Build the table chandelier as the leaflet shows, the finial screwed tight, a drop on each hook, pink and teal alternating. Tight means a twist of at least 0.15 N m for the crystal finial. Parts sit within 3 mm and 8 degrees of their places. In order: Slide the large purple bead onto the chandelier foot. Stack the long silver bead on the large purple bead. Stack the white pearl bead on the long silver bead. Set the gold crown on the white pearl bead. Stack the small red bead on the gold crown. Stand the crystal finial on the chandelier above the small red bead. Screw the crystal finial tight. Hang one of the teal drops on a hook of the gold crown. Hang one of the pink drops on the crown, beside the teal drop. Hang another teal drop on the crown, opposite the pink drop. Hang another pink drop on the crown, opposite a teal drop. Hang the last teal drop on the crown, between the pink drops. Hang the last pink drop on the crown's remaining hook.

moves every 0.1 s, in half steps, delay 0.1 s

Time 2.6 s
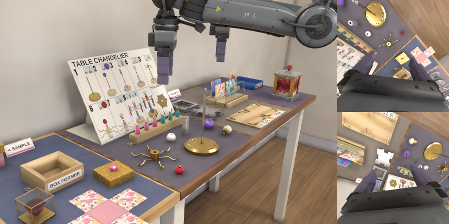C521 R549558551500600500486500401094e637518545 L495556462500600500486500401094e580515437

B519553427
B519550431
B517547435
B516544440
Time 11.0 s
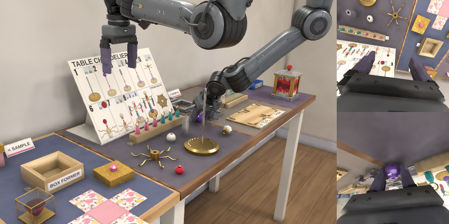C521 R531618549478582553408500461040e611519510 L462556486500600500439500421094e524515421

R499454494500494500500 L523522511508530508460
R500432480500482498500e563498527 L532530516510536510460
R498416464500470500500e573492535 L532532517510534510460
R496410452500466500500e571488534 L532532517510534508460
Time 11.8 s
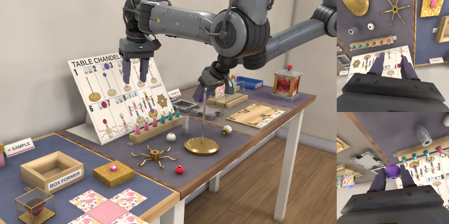C521 R529591535462582543425500434040e632516519 L474567491493599514411500454042e535519414

R495426429500464500500 L534532517513534505500
R494432424500464500500e512488526 L535532519513534503500
R493436420500464500500 L534530517513534503500
R495446413500466500500 L534530517513534501500
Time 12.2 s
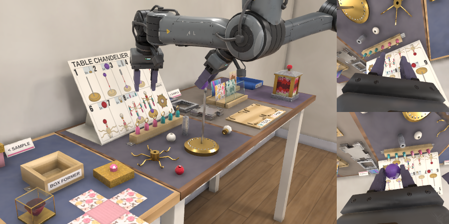C521 R528574520452582531446500416040e638513525 L481574495494596526402500479042e542519412

R494456407500466500500 L538532516512534499500
R494468407500464500500 L536530517514534499500
R495478413500466500500 L536530517514534499500
R497488429500472500500 L536532517512534499500
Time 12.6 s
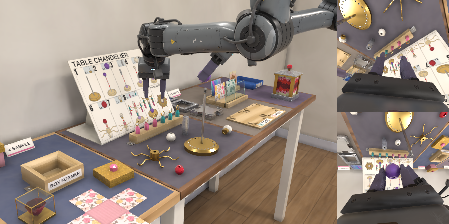C521 R527564500446582517470500404040e636513526 L489581499502593536400500505042e547519414

R497494447498480500500 L536530517514536499500
R498498472498490500500 L537530519514534497500
L536532517511534495500
L536532517511534494500
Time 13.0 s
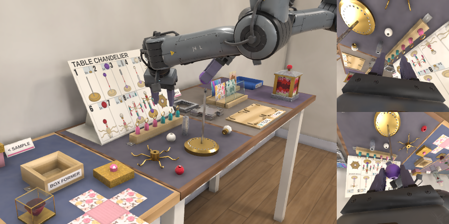C521 R527562488444582508485500401040e635514524 L498588503514589543405500531042e546518416

L534530515513534493500
L534530515513534493500
L532530514511532494500
L525526513505522495500
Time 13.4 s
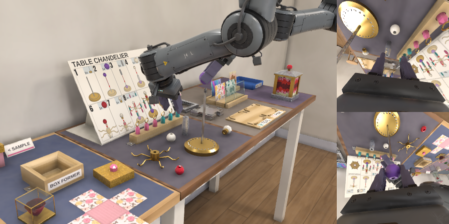C521 R527562488444582508485500401040e635514524 L505595506530584545416500555042e539517421

L519524512502510498500
L510514508
L504506501
hold
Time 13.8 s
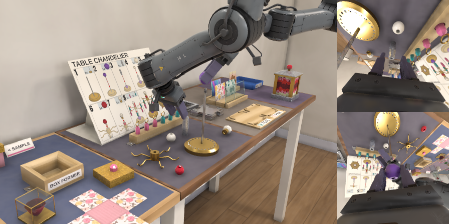C521 R527562489444582508485500401040e635514524 L510600509536582544423500563042e534516423

hold
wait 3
R502510500 L508520510
R504520499 L519542522
R504526499 L525550529
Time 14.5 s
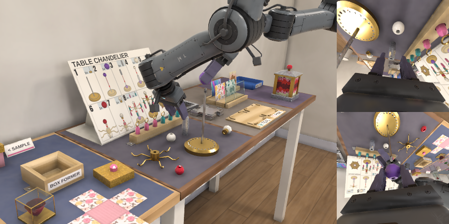C521 R527563488444582508485500401040e636514524 L510601510536582544423500563042e534516424

R502528500 L525548529
R500540498 L519540522
R500556500e499502494 L514530515500500500477
R500572500e496504493 L508520508
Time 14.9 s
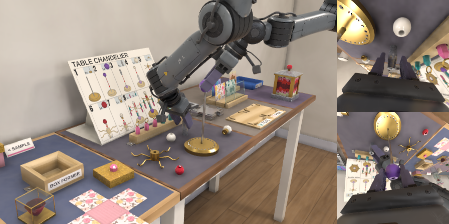C521 R527570488444582508485500401040e637514522 L516612516536582544423500563042e529513431

R500584500e493506485 L503508505
R500592500
R500592500 L500500500
R500590500
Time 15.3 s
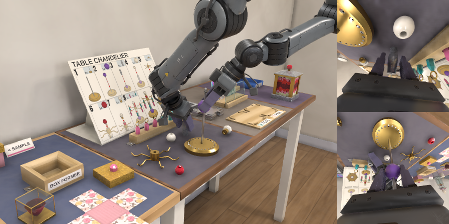C521 R527588488443582508485500401040e635515519 L517614517536582544423500563034e527512433

R502588500
R502576500
R500562500
R500544500 L500500500500500500490
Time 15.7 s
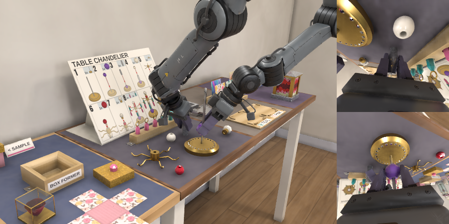C521 R527607488443582508485500401040e630517514 L517614517536582544423500563026e527512434

R500526500500500500516
R500512500
hold
hold
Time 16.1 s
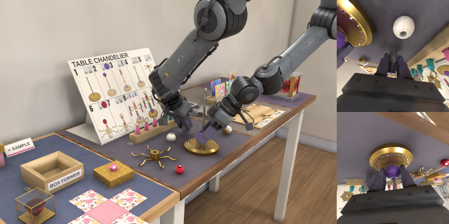C521 R527614488443582508485500401046e627518511 L517614517536582544423500563026e527512433

hold
hold
R522496497e517496511 L500478500
R544490496500498500500e535492519 L502452498
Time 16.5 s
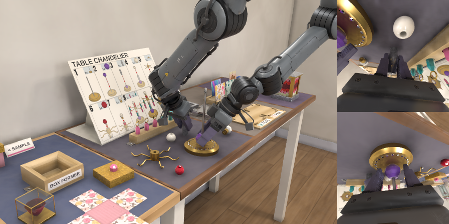C521 R527614488443582508485500401056e627518511 L517614517536582544423500563026e527512433

R559486499500490498500 L510424488
R553484507500480498491 L512404479500498500500
R530484526501472496500 L512396473502488500500e573518449
R507484543501466494500 L514396468502478500500e570512446
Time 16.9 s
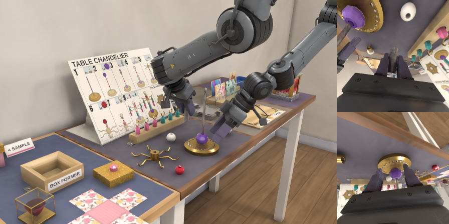C521 R539611489444583502496500400056e636515518 L518596514535582545421500562026e539517424

R482484551501464494500 L513398464500470498500e565508443
R470488550499464494500 L517400464500466498500e569502448
R460490543499464494500 L517406455500466500500e570496444
R458492540501464494500 L521410448500464500500e570490438
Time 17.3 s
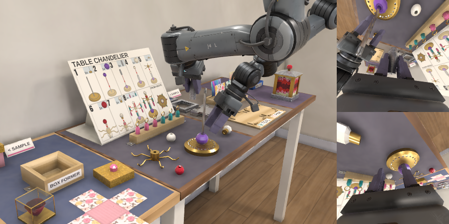C521 R536608498448585490519500402047e634511532 L521576507525582551411500545026e554518412

R449492530503466495500 L524426442500464498500
R445492522503464495500 L526444441502466498500
R445492512503464493500 L523466448502472500500
R442490507503466493500 L518484459500480500500
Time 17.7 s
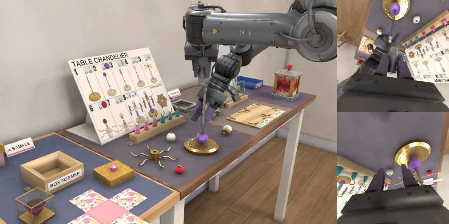C521 R524606506457587477548501412047e621509540 L527559493510582556402500517026e570515397

R441494501503464495500 L509494476500488500500
R440500499503464495500
R443510494503466495500
R452518488503468495500
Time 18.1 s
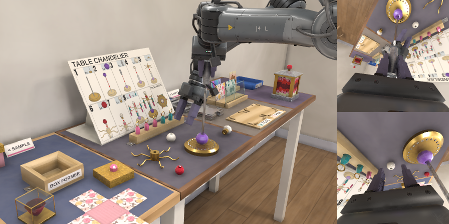C521 R511606506468589469569500428047e601507540 L528558489506582557401500510026e574512386

R466524487503476497500
R479524490502488500500
R493516495502496500500
hold
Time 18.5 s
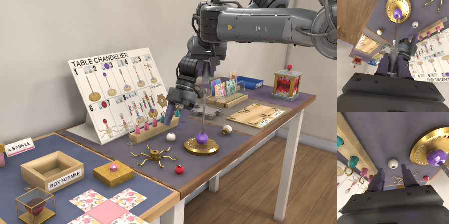C521 R504610504474590466579500439047e584505534 L528558489506582557401500510026e574512386

hold
hold
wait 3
R494520491 L502512502
R490538484 L502524502
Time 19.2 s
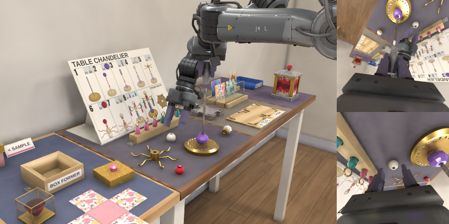C521 R504611503474591467579501439047e584505533 L528558489506582557401500510026e574512386

R490536482 L500526498
R494530489500500500477 L500528500
R497520495 L500538502
R497508497 L500550498
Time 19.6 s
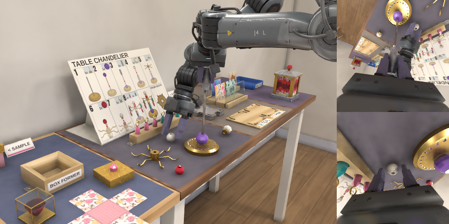C521 R503617501474591467579500439047e576504524 L528563489506582557401500510026e572512384

R498502500 L502560500
L500566500
R500500500 L500568500
L500568500e490506508
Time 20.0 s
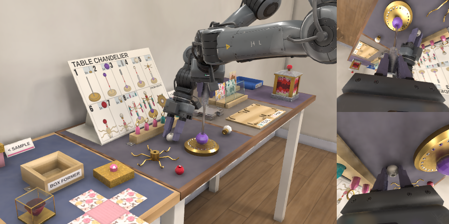C521 R502619500474591466579500439031e574504522 L529576489506582557401500510026e568513382

L500568500
R500500500500500500490 L500568500
R500500500 L500562498
L500554498
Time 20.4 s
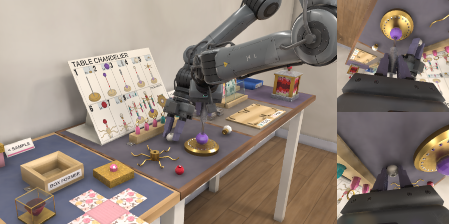C521 R502619500474591467579500439031e574504523 L529592489506582557401500510026e565515384

L500538498
L500524500500500500516
L500512500
hold
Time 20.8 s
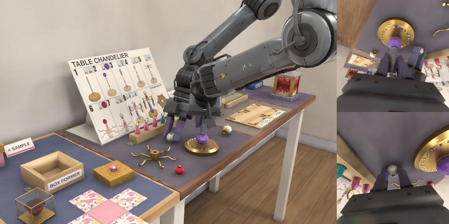C521 R502619500474591467579500439031e574504523 L529601489506582557401500510026e562516386

hold
hold
hold
hold
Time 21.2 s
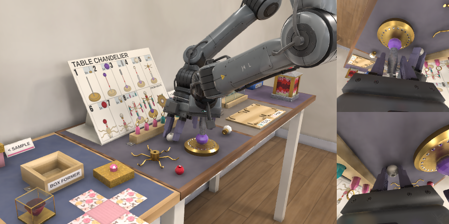C521 R502619500474591467579500439031e574504523 L529601489506582557401500510042e562516387

hold
R500478500500502498500 L496494472
R502452498500504498500 L490488443498500500503
R507432496500510500500 L475490432488502501500
R511420494498516500500 L460494437478502503500e487496480
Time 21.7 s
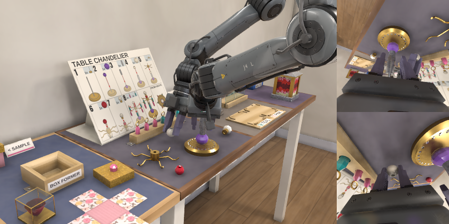C521 R502612500474591467578500437031e579505528 L527600481506583556401500510042e563515382

R515410495498520500500 L440498450470504504500e475504499
R521400491500524500500e569502546 L424502459466504503500
R524394489500526500500 L408506473462504504500
R526394488500524500500 L404510484462504504500
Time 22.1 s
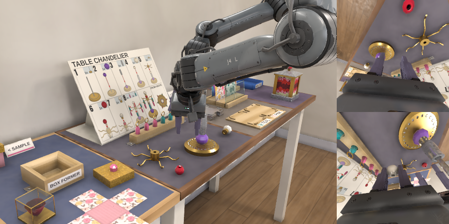C521 R506592498468591472566500425031e596506539 L513600471505593535401500513045e557516381

R533398483500524500500 L408518491462504506500
R542404478498524500500 L416530492462504506500
R552418474498526498500 L435536492468504505500
R559438469500526498500 L460536496478502503500
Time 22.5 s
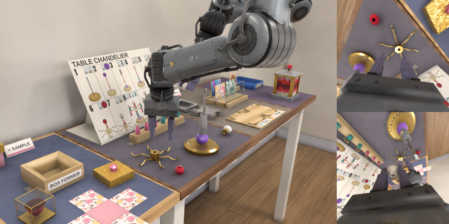C521 R515570494463590478552500414031e608507544 L493605468501600508401500516045e539519392

R560464466500522500500 L483528496488500503500
R551488472500516500500 L495514497494500501500
R533498483500510498500
R513500493
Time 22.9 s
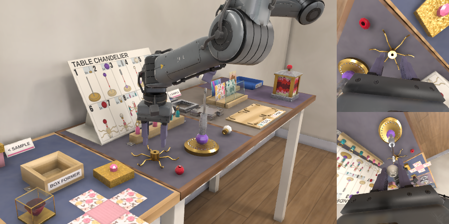C521 R526563488461591484538500408031e618508542 L490609468500600499401500517045e531519397

hold
hold
hold
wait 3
R502512500 L502518500
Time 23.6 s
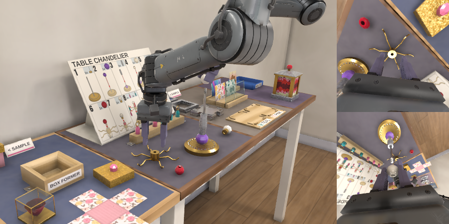C521 R527563488461591484537500407031e619508542 L490609468500600500401500517045e531519397

R502524500 L502536500
R502526498 L502538500
R500526500 L500528500502500500476
R500536502 L502518500
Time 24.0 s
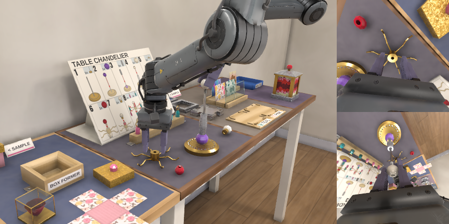C521 R527567488461591484538500407031e620508542 L490616468500600500401500517045e529519399

R502544500 L502510502
R502552500
R500558500
R500556500
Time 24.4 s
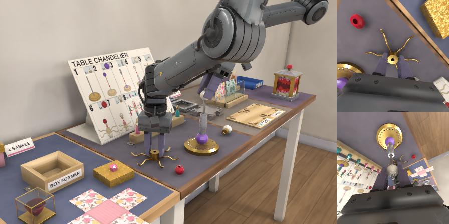C521 R527578488461591484538500407031e621508542 L490618468500600500401500517028e528519400

R500548500e496498499
R500536500e494498501
R500522500500502502517
R500510500 L500500500500500500490
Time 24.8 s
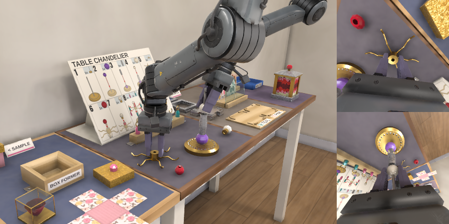C521 R527587488461591484537500407031e620508541 L490618468500600500401500517027e528518400

R500504500500500500500
R500500500
hold
hold
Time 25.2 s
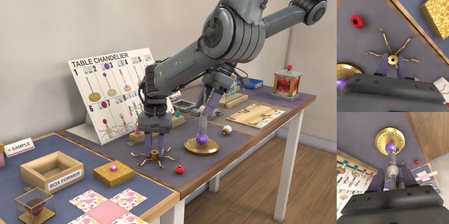C521 R527588488461591485537500407048e620509541 L490618468500600500401500517027e528518400

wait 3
R525496511 L500478500
R547490520 L502458502
R539494518 L505470503e495498485
R511498506 L500490502e469494490
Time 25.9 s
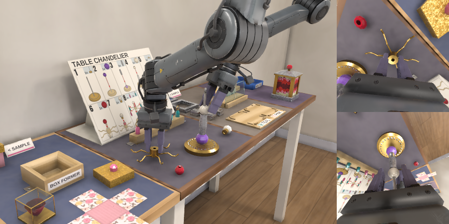C521 R532587490461591485537500407048e625507543 L490613468500600500401500517027e530519398

L493496497e458492493
L498498500500500500500e456490495
Le454488498
Le451486500
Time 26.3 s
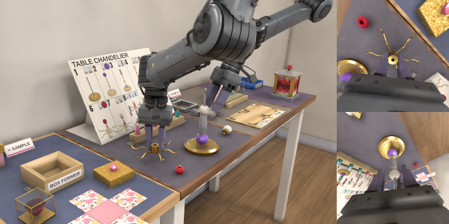C521 R534587490461591485537500407048e626506544 L490612468500600500401500517027e522517396

Le451484502
Le452482504
Le452480506
Le451480509
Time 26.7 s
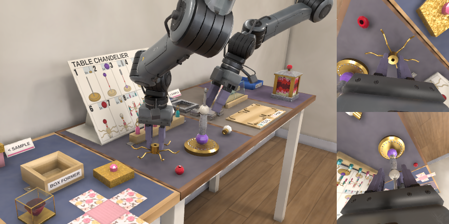C521 R534587491461591485537500407048e626506544 L490612468500600500401500517027e511514396

Le451478511
Le454476512
Le456476514
Le457474518
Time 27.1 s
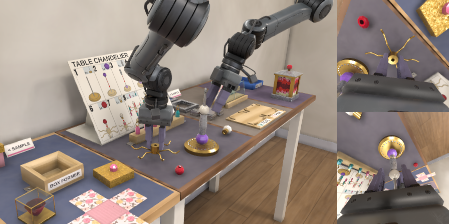C521 R534587490461591485537500407048e626506544 L490612468500600500401500517027e501509399

Le457472520
Le460472521
Le462472523
Le464470524
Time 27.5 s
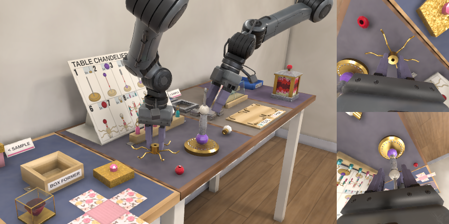C521 R534587491461591485537500407048e626506544 L490612468500600500401500517027e492503403

Le467470528
Le470470529
Le470470531
L502498500e472468533
